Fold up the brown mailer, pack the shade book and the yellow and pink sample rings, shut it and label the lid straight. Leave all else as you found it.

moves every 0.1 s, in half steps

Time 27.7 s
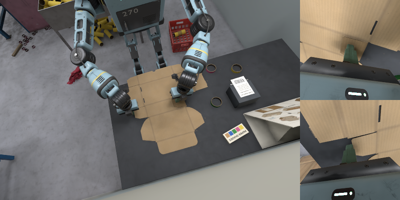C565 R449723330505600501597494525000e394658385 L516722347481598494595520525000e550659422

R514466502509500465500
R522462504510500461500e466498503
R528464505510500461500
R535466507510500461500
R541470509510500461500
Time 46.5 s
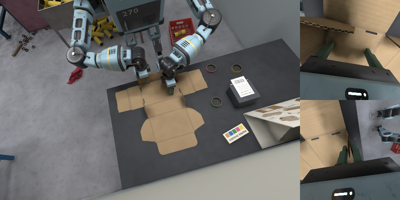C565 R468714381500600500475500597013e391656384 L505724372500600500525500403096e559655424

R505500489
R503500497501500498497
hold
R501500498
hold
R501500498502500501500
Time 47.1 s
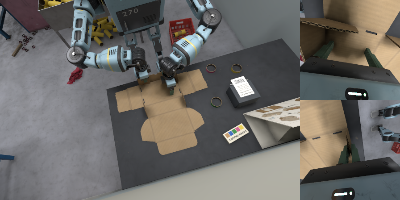C565 R468714380500600499475501597011e391656384 L505724372500600500525500403096e559655424

hold
R500500500500500500517
hold
R498500501502500501533
R497500503
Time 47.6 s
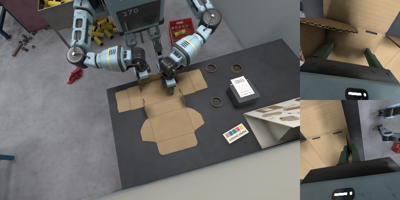C565 R468714381500600500475500597016e391656384 L505724372500600500525500403096e559655424

R497492503502500501540
R497456503500500500531e496472493
R496420499500504500515
R495426465500526500500
R496456431502554501495
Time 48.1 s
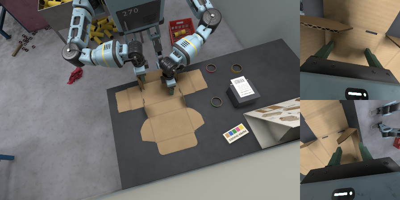C565 R467700377500600499489501599048e390649383 L505724372500600500525500403096e559655424

R496480404502572501500
R497492394502580501494
R500498390500584500500
R503504393500586500493e539490494
R509514397501588502500
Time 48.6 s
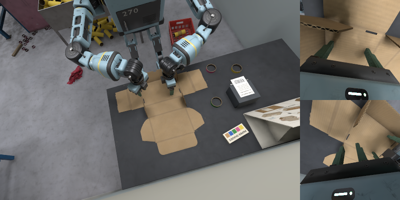C565 R467698349500600501561499579035e396647381 L505724372500600500525500403096e559655424

R513520402501588502492
R517524413499584502500
R514522423499574502500
R510516445500552500500
R506510469498528499500
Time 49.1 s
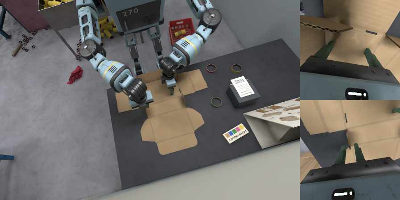C565 R470703330500600503596499527027e415646382 L505724372500600500525500403096e559655424

R504506486498512501500
hold
R501502498
hold
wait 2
R501504498
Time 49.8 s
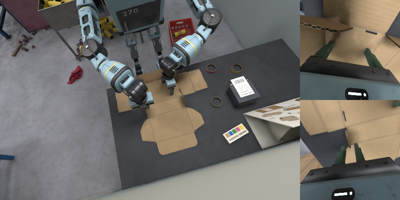C565 R470703329499600502597500525027e416646382 L505724372500600500525500403096e559655424

hold
hold
R501502498
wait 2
R499522498500500500497
R499542498
R499552498500500500497
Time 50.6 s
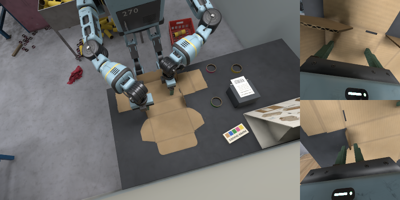C565 R470708329499600502597500525024e417648383 L505724372500600500525500403096e559655424

R499546498
R499530498500500500497
R499512498
hold
R501502498500500500497
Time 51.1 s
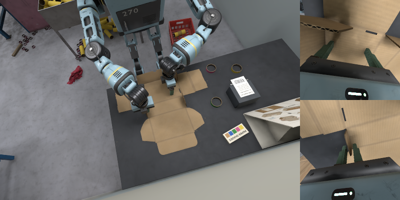C565 R470714329499600502597500525019e418651384 L505724372500600500525500403096e559655424

hold
R501500498500500500497
hold
R499502498500500500497
R501502498
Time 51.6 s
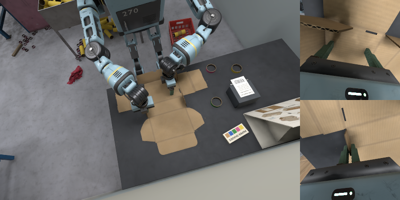C565 R470714329499600501597500525010e418651384 L505724372500600500525500403096e559655424

R501502498500500500497
hold
R499498502500500500497
R493488517498500499500e457498491
R487476534494500498500e424498488
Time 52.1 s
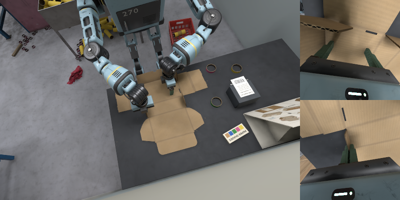C565 R469714330499600500597501525003e414651383 L505724372500600500524500403096e559655424

R484472552495498497507 L501522502
R488476563497498497500
R490490563497498497500
R490504563497498497500
R490518563497498497507
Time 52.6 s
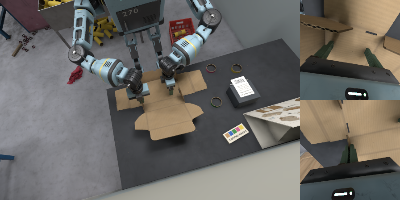C565 R465709343502599490597500524003e395653383 L505724372500600500523500403096e559655424

R488530561498498499500
R491538549498498499500
R494546538498498499500
R496548522
R500546508e497514505
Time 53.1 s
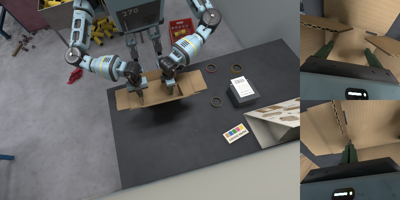C565 R463716355503599485597500524004e388659386 L505724372500600500524500403096e559656424

R500534500 L504522501500496500500
hold
hold
hold
L506480500500498500500
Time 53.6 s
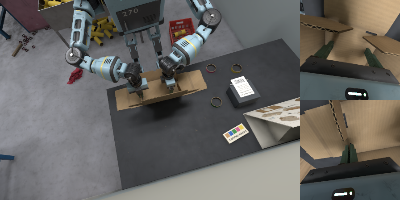C565 R462719355503599486597500524003e387659386 L505724373500600501524501403096e559656424

L506436500500500500503
L505404497498502499500
L506402502498502499504e518446496
R500508500 L519416505500502500500
L538436506500502500506
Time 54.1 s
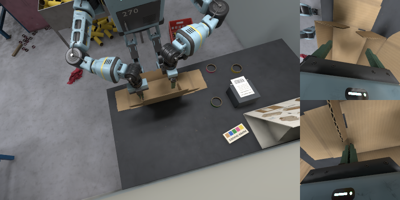C565 R463720355504599486597500525003e388659386 L509701373500600500522500402109e564645424

L554474508502502501500
L560502508
L540524506
L514532502
L501528498
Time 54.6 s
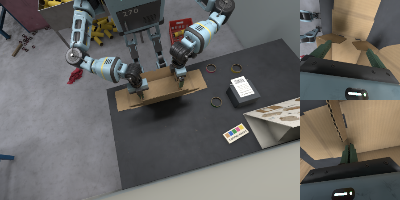C565 R463720355503599486597500525003e388659386 L518704375500600500521500402109e572645429

L499516498
hold
hold
R500508500500500500512
L499510502
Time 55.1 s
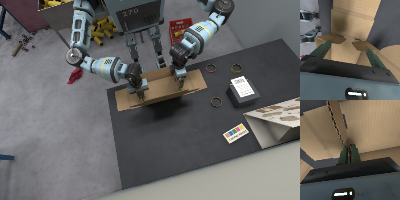C565 R463720355503599486597500525015e388659386 L518704374500600500521500402109e571645429

hold
hold
R500500500500500500515
hold
L499512504
hold
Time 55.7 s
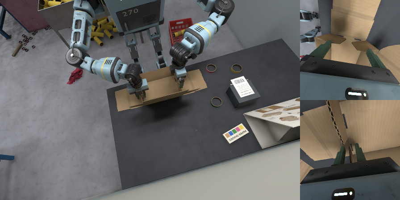C565 R463720355504599486597500525030e388659386 L518704374500600500521500402109e572645429

R500492500 L499512504500500500491
R500456500 L499512502
R500416500 L499514502500498500485
R494404498502500501500 L499514502
R478420496504500501497 L501512502502498501491
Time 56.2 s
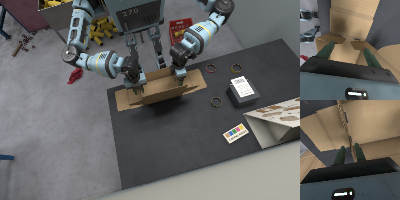C565 R461704355503599486597500525029e386654384 L518704374500600499522499402084e572646429

R444462492506500502500 L502514501500498500500
R414502488508500502497e432488515 L501514498501498498490
R398522486510502503500 L500516500501498498500
R396524485510502503497 L500514500500500500491
R396526485510500503500 L502516501500500500500
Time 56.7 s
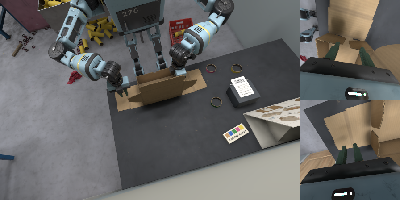C565 R437705352501600494597500524021e370651389 L518705373500600497523497403062e572646429

R398524486508500502497 L502516501498500499491
R404530487508502502500 L502518501499500498500
R418538489508502502497e458498524 L502516501499500498500
R447564490506500502500 L502520501498500499500
R475582493502500501497 L502522501498500499500
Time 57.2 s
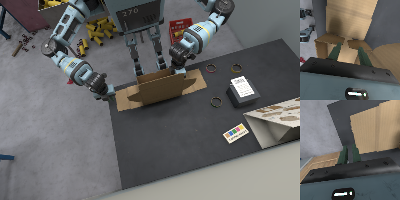C565 R417717349500600500597500524012e357651396 L518706373501600493523493403052e572647430

R492574498
R499548498500500500497
R502524499 L503522503
R502508499499500502497
hold
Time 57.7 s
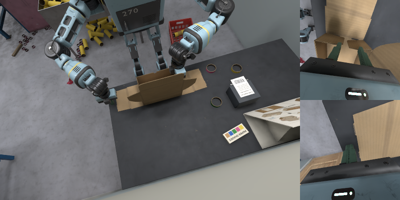C565 R416725349499600500597501523000e358656397 L518706373501600492523492403052e573647430

hold
L501522502501498498497
L502524501499498498493
L502522501496500499500
L502520501496500499500
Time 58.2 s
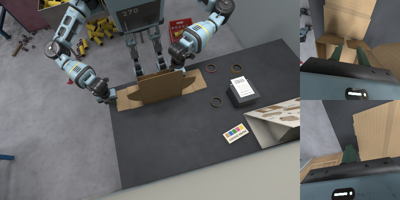C565 R416725349499600500597501523000e358656397 L518707373502599488523488403043e573647430

L502522501497498497500
L502522501497498497500
hold
L503522503502500501497
hold
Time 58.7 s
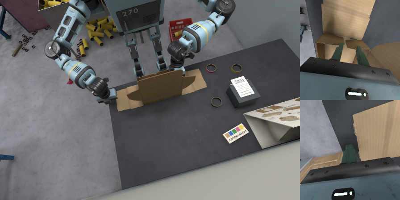C565 R416725349499600500597501523000e358656397 L518707373503599484523483404039e574648431

hold
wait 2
R514506502 L503520503506500500500
R522504504
R526504505501498498500 L503520503508500500500
R518502503
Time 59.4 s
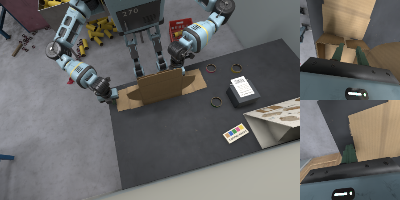C565 R419725349500600500597500524000e359656396 L518707373503599486523485404039e574648431

R512494501502500492500
R508482500505500483500
R513468499508500469500
R520458501509500457500
R530452504511500449500e465490522
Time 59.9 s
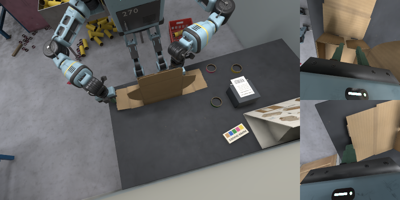C565 R421719350520598505595480523000e355656399 L518707373503599486523486404039e574648431

R537452508512500445500
R544456507512500445500
R546466508514500448500 L501518504504500501500
R538494506510500463500
R528524503505500481500 L501518504504500501497
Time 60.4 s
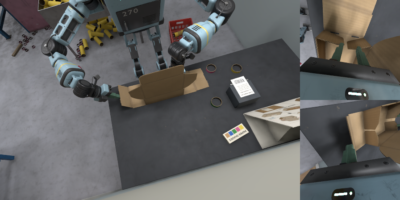C565 R431710352560579515577439519000e350658403 L518708373503599487523486404040e574648431

R526532505
R531530508501500498511
R535516509501500498500
R538502512503500497526
R533474507 L497518505
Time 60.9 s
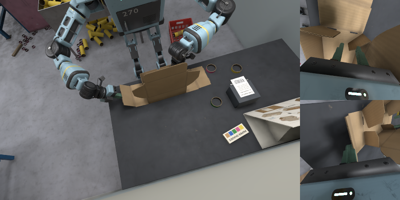C565 R438713354564575516573434518000e353661403 L519708372503599486524486404037e574648431

R537462508501500498540
R547466510501500496540
R555476512501500496540e519496484
R557488511501500496526
R555498510501500496514
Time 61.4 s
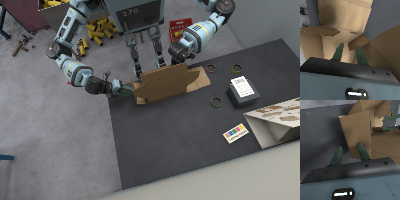C565 R450705357566573516571432518050e357661400 L519708372503599486524486404038e574648431

R555508510
R553510510499500504500
R549510511496500524500
R545512510491500543515
R539514508487500559500
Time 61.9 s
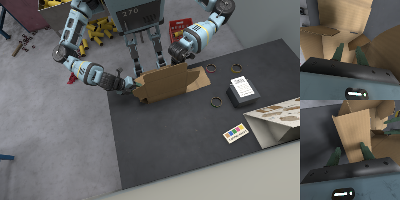C565 R464707360555583514580444520067e368660393 L519708372503599486524486404037e574648431

R530514506485500564500
R514516502487502550500
R502518499492502529500
hold
R493520496500500508500
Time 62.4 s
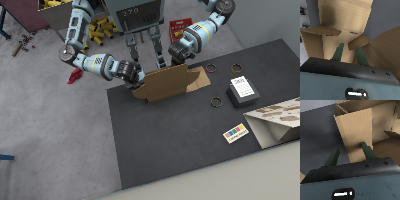C565 R469707362525597505594474524069e383654385 L519708373503599486524486404038e574648431

Re505496497
hold
hold
R495520497501500504494 L498516501508500502500
R499520498501500502488 L500512500510498503503
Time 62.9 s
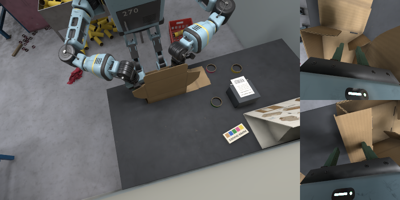C565 R469707362526596506593473524065e383653385 L519708372503599486524486404037e574648431

R498522499502500501500 L503510497510496503500
R496524499502500501492 L505510495508496502509
R496522499502498501500 L506508500510498501500
R496524501502498501493 L507510506514498502506
R496522501502498501500 L504510507515498504500e495496495
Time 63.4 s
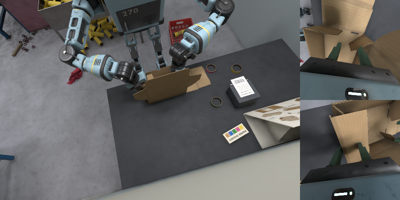C565 R471707362532594508591467525049e382655386 L519706373501600493526492404052e573647430

R496524501501498502500 L504510509515498504507
L504510509514500502500
R496522501501498504500 L506510510516500502507
R494522500501498504506 L506510510516498502500
L505512512516498502506
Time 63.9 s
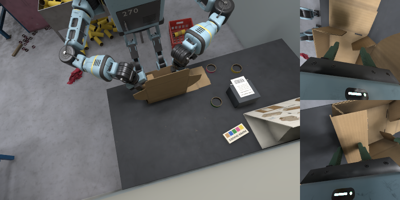C565 R471707362533594508590466525049e382655386 L519706375498600503526503404066e572646429

L505510512516498502500
L505512512516498502507
L506510510516498502500
L506512510515498504500
L510514511
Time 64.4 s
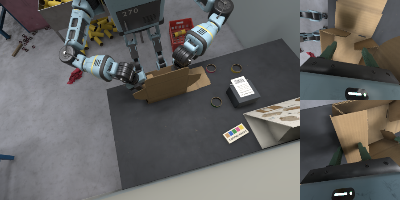C565 R471707362533594508590466526048e382655386 L519705378496599513526514404078e571646428

L516514510508498500500
L518514509
L519514507
L519514507
L519516507
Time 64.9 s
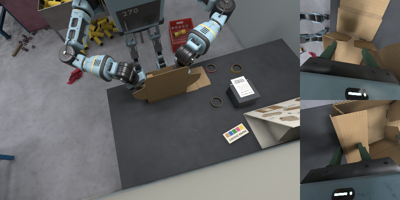C565 R471707362533594508590466526048e382655386 L522704380495599514526515405078e574646430

L513516505501498498500
L508518502495498497500
L504518501492498498500
L502518501492500498500
L502516499497500497497
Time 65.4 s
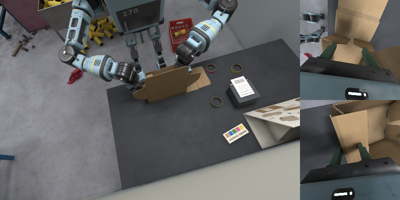C565 R471707362533594508590466526048e382655386 L524705380497600506526507404078e577647433

hold
hold
hold
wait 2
L502514501500498500497
L503516497496498499493
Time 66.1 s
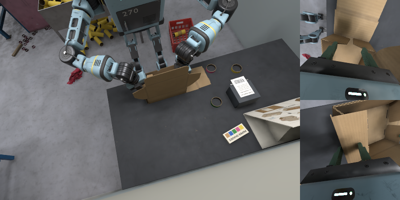C565 R471707362533594508590466526048e382655386 L524705380498600505526505404074e577647433

L503516497496500499500
L503514497496500499497
L502516494494500498500
L502516494492498498497
R494514500 L502518494493498496500
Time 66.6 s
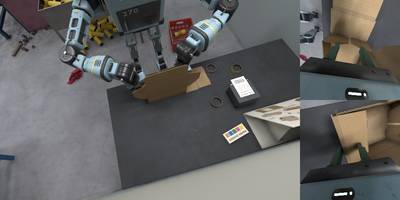C565 R471708362533594508590466526046e382656386 L524706379500600498527499404060e578647434

L503518497493500496500
L503522497492500498500
R494512500501500502510 L502526499490500497500
R496508501504500493500
R500502500507500481500
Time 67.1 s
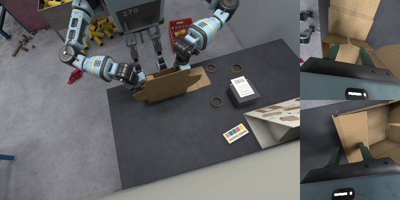C565 R471709363535593509590464525056e380656387 L524706379502600493526492404061e579647435

R499496498509500475500 L503528497
R501494498509500475500
R501492496507500475500
R501492496507500475500
R501496496504500485500
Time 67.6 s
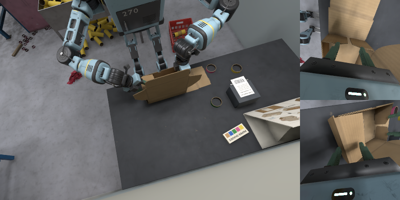C565 R471706363555582515579443522056e373661391 L524706378502600493526493404061e578647435

hold
R501502496500500500497
hold
hold
hold
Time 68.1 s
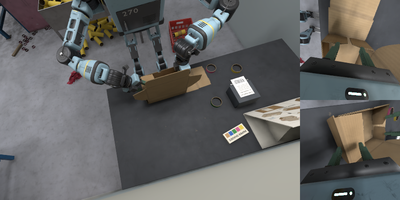C565 R471706363557581515578441522053e372662392 L524706378502600493526493404061e578647435

hold
hold
R508506500499498512506 L502528499498498499500
R512508501495498526511 L502528499500498500497
R516508502492500531500
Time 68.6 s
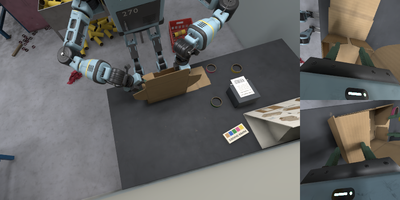C565 R472707363550586514582448523064e376660389 L524706379502600493527493404058e578647435

R513508499492500531500e543472476 L502528499500498500497
R511510499493500527500 L502528499502500501500
R509512498493500525503
R506514500494500523500
R506514500495500519500
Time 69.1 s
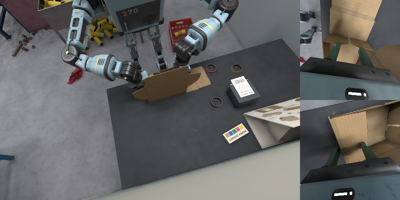C565 R474708364528596507592471526067e386655385 L524706379502600496526495404056e578647434

R506512500498500514500 L503528497
R504508499500500508500
L505528497498498499500
hold
hold
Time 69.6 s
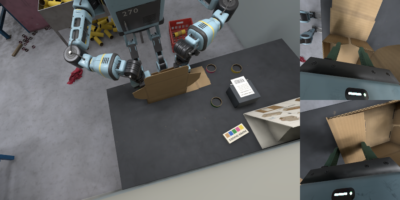C565 R474709364521598506594478526067e390654384 L524706379501600496527496404056e578647434

hold
R502516499487500509505
R504526499475502516495
R501534498470504519500
R493536494469504517484
